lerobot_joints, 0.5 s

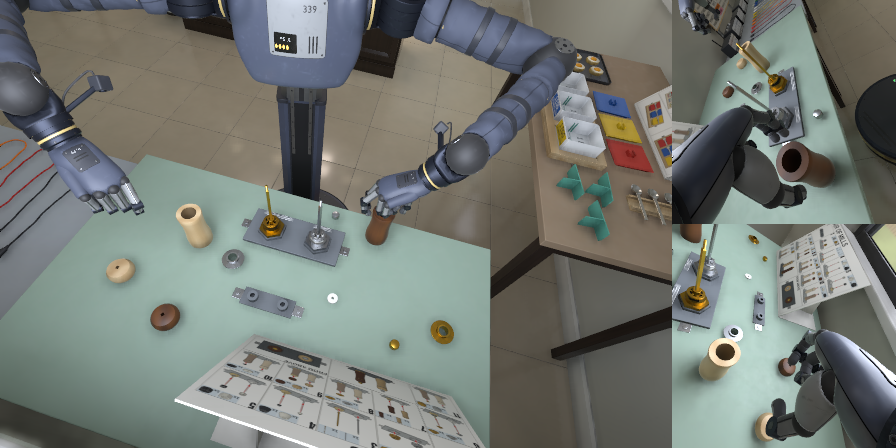R joints 91 80 -95 114 101 -51 -21, 470 -302 192, 0 0 -100, 65 76 0, 29, tips 16 16 107, 16 78 107, 6 43 74, -10 40 66, -21 39 59. L joints 75 69 -90 115 110 -55 -55, 408 215 122, 0 0 -100, 0 100 0, 65, tips 15 -7 124, 23 -86 125, 6 -88 125, -10 -40 66, -21 -39 59. Torso joints 769. Base. Camera 847 41 711, -55 8 -83, 1 100 9
{"right_j1.pos": 91.2, "right_j2.pos": 80.1, "right_j3.pos": -95.3, "right_j4.pos": 113.6, "right_j5.pos": 101.2, "right_j6.pos": -51.0, "right_j7.pos": -21.0, "right_grip.pos": 31, "right_thumb_x.pos": 15.5, "right_thumb_y.pos": 16.2, "right_thumb_z.pos": 106.8, "right_index_x.pos": 16.0, "right_index_y.pos": 77.7, "right_index_z.pos": 107.3, "right_middle_x.pos": 6.3, "right_middle_y.pos": 43.4, "right_middle_z.pos": 74.1, "right_ring_x.pos": -10.0, "right_ring_y.pos": 39.8, "right_ring_z.pos": 66.0, "right_little_x.pos": -21.1, "right_little_y.pos": 38.8, "right_little_z.pos": 59.4, "left_j1.pos": 75.2, "left_j2.pos": 69.5, "left_j3.pos": -89.8, "left_j4.pos": 115.2, "left_j5.pos": 109.8, "left_j6.pos": -55.3, "left_j7.pos": -55.4, "left_grip.pos": 68, "left_thumb_x.pos": 15.1, "left_thumb_y.pos": -6.5, "left_thumb_z.pos": 124.4, "left_index_x.pos": 23.5, "left_index_y.pos": -86.3, "left_index_z.pos": 125.2, "left_middle_x.pos": 6.0, "left_middle_y.pos": -87.6, "left_middle_z.pos": 125.3, "left_ring_x.pos": -10.0, "left_ring_y.pos": -40.4, "left_ring_z.pos": 65.9, "left_little_x.pos": -21.4, "left_little_y.pos": -39.0, "left_little_z.pos": 59.4, "t1.pos": 769.0, "forward.pos": 0.0, "left.pos": 0.0, "turn_left.pos": 0.0}

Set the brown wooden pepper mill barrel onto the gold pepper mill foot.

{"right_j1.pos": 91.2, "right_j2.pos": 80.0, "right_j3.pos": -95.3, "right_j4.pos": 113.6, "right_j5.pos": 101.2, "right_j6.pos": -50.9, "right_j7.pos": -21.0, "right_grip.pos": 31, "right_thumb_x.pos": 15.2, "right_thumb_y.pos": 15.5, "right_thumb_z.pos": 106.9, "right_index_x.pos": 16.1, "right_index_y.pos": 78.3, "right_index_z.pos": 107.2, "right_middle_x.pos": 6.3, "right_middle_y.pos": 43.5, "right_middle_z.pos": 74.2, "right_ring_x.pos": -10.0, "right_ring_y.pos": 39.7, "right_ring_z.pos": 66.0, "right_little_x.pos": -20.8, "right_little_y.pos": 38.8, "right_little_z.pos": 59.4, "left_j1.pos": 74.7, "left_j2.pos": 68.7, "left_j3.pos": -93.2, "left_j4.pos": 113.9, "left_j5.pos": 109.2, "left_j6.pos": -52.1, "left_j7.pos": -57.4, "left_grip.pos": 62, "left_thumb_x.pos": 15.1, "left_thumb_y.pos": -8.9, "left_thumb_z.pos": 124.4, "left_index_x.pos": 24.5, "left_index_y.pos": -84.1, "left_index_z.pos": 125.2, "left_middle_x.pos": 6.0, "left_middle_y.pos": -84.0, "left_middle_z.pos": 125.3, "left_ring_x.pos": -10.0, "left_ring_y.pos": -40.6, "left_ring_z.pos": 65.9, "left_little_x.pos": -21.5, "left_little_y.pos": -39.0, "left_little_z.pos": 60.0, "t1.pos": 769.3, "forward.pos": 0.1, "left.pos": 0.0, "turn_left.pos": 0.0}
